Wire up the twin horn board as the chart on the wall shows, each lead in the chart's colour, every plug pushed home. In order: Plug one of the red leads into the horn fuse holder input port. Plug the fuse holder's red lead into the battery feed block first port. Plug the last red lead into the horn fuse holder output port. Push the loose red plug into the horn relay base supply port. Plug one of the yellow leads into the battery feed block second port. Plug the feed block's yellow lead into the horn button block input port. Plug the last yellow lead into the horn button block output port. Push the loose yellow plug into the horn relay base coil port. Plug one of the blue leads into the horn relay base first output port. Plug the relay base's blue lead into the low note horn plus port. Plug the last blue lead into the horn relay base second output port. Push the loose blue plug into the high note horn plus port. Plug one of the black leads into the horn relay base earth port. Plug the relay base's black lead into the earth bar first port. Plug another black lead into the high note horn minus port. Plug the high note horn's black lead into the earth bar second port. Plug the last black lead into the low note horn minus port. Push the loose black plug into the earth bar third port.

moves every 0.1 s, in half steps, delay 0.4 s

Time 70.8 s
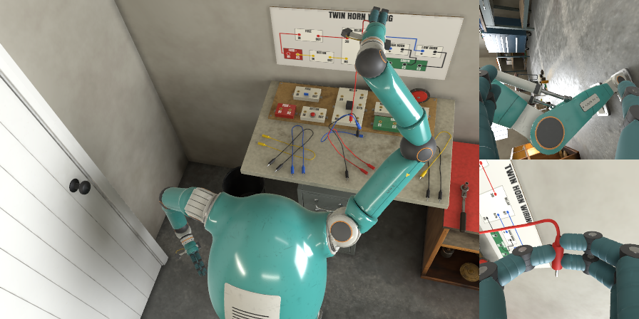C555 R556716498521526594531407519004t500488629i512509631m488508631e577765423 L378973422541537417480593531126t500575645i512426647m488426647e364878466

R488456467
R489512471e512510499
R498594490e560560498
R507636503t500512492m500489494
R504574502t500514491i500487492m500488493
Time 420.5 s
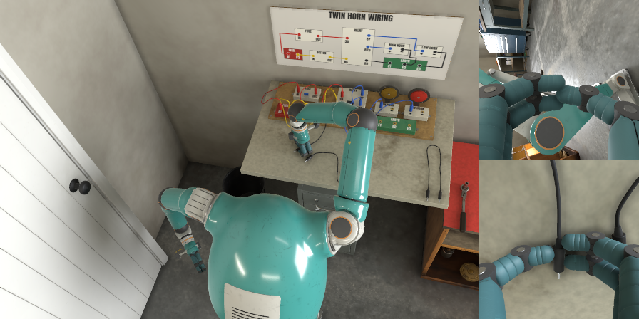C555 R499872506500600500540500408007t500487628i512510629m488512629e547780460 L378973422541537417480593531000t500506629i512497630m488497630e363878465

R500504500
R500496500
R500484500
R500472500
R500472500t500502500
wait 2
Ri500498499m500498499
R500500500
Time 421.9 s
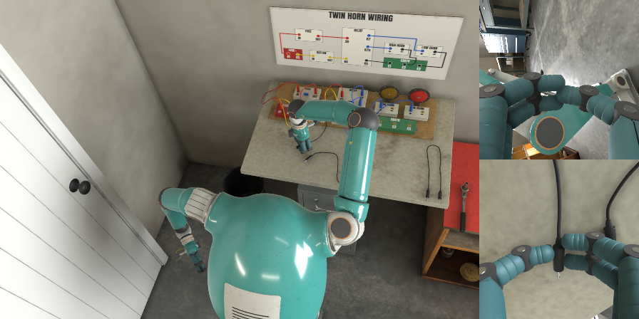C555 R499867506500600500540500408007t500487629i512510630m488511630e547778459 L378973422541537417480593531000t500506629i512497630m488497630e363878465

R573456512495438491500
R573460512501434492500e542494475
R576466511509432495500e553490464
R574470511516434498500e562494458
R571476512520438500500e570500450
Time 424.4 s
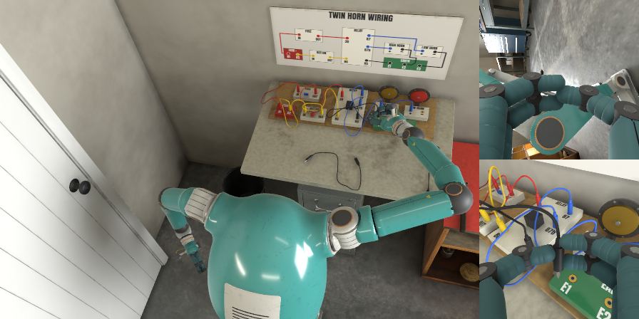C555 R576846525473531591596499529005t500488629i512509630m488510630e605806401 L378973422541537417480593531000t500506629i512497630m488497630e363878465

R505510504
R502502501502502501500
hold
hold
R500500500
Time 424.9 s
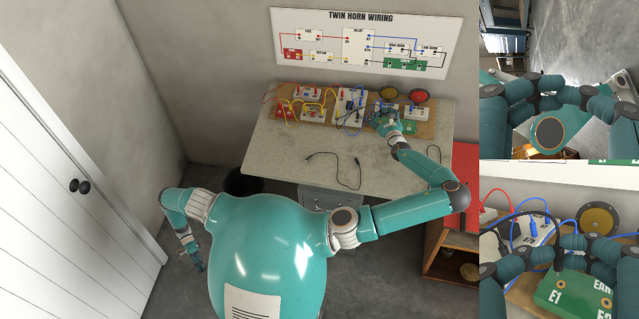C555 R579850527489518598599497512005t500488629i512509630m488510630e605808404 L378973422541537417480593531000t500506629i512497630m488497630e363877465

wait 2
R500506500t500506497i500495498m500495498
R503518499500498500500t500505498i500496498m500496498
R503522499
R503516503
R499512506
R498510505m500496498
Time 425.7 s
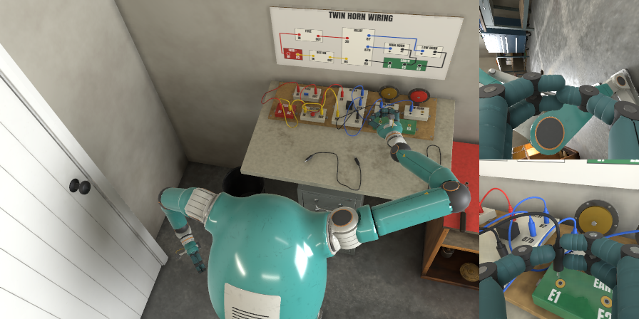C555 R579851527489517598599497512005t500488629i512509631m488510631e605809405 L378973422541537417480593531000t500506629i512497630m488497630e363877465

R500508500
R502504495
R501504492
R500502491t500504497
R500502491
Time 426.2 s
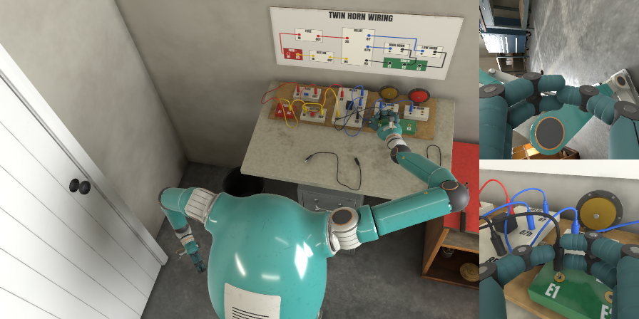C555 R579855528489517598599497512005t500487629i512509631m488510631e605811406 L378973422541537417480593531000t500506629i512497630m488497630e363877465

R500502489t500504498i500497499m500497498
R501500492499500502500t500503498
hold
R500500500
Rm500497499
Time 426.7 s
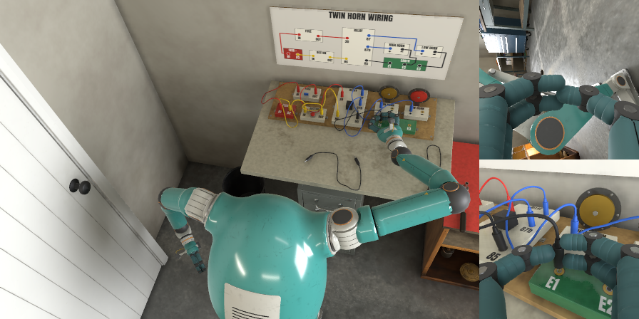C555 R579855526489517598599497512005t500487630i512509630m488510631e606811404 L378973422541537417480593531000t500506629i512497630m488497630e363877465

hold
hold
R499502502t500504498
R500504504t500508496i500494497m500494497
R500508504499500502500t500512493i500491495m500491495
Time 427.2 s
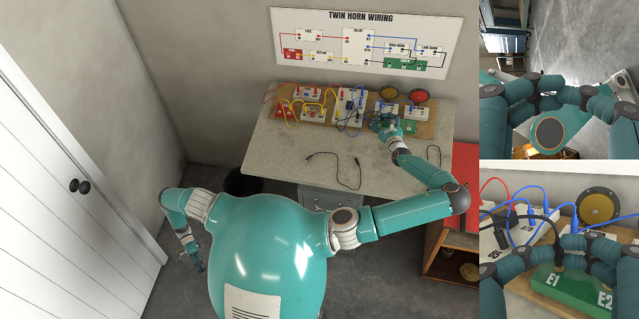C555 R580855525489518598599498512005t500487630i512509630m488510631e606811404 L378973422541537417480593531000t500506629i512497630m488497630e363877465

R499514502t500513492i500489494m500489494
R500518500t500514491i500488493m500488493
R500520500t500516489i500487492m500486492
R498524499497500501500i500487492
R498528499496500500500
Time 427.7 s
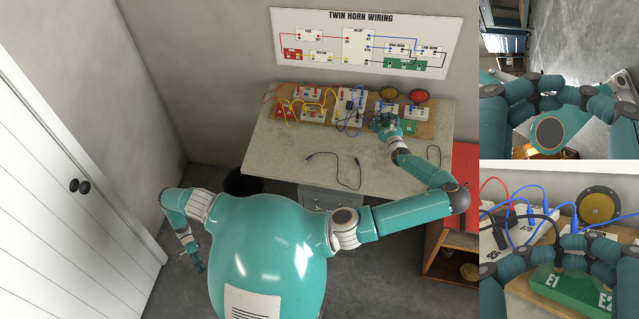C555 R580856526489518598599498512004t500488630i512509631m488510631e606811405 L378973422541537417480593531000t500506629i512497630m488497630e363877465

R499528497
R499532497494500499500
hold
R499530497
R499518497497498503500
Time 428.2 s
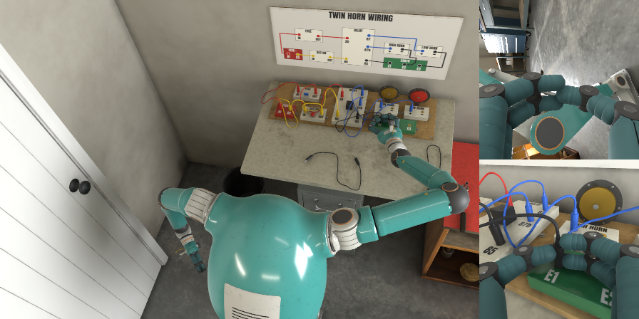C555 R580858526489517598599498512004t500488630i512509631m488510631e606812406 L378973421541537417480593531000t500506629i512497630m488497630e363878465

R499506497499498502500
R499504497
hold
hold
R498504499
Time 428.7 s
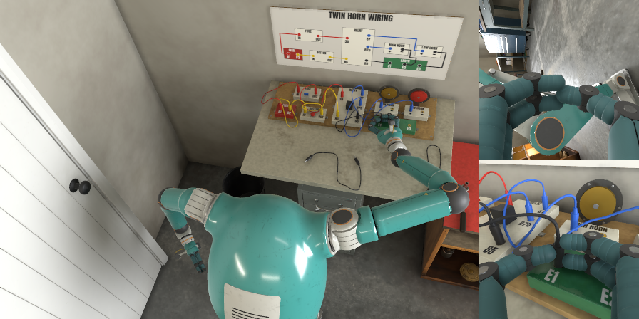C555 R580858526488518598599498512004t500488630i512509631m488510631e606812405 L378973421541537417480593531000t500506629i512497630m488497630e363878465

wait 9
Rt500510493i500493495m500492495
R498502499t500500498i500502498m500501498
Rt500494500i500508500m500507500
Rt500492500i500509500m500508500
Rt500493501i500508501
Rt500497500i500504500m500503500
R500500500i500501500
Rt500501500i500499500m500499500
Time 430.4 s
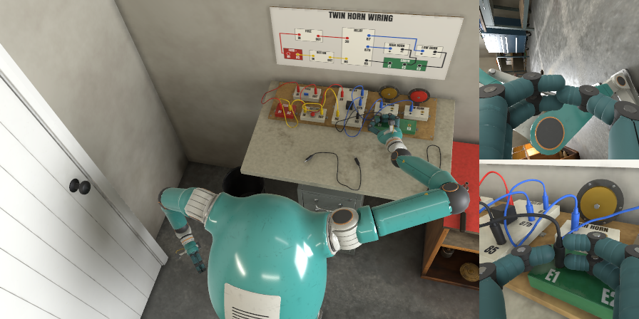C555 R579858526488518598599498512014t500484629i512515630m488515630e606812405 L378973422541537417480593531000t500506629i512497630m488497630e363877465

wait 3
R501498498
R500492496
R502482490
R502472481
R501464472499500502500
R497466457492494503500
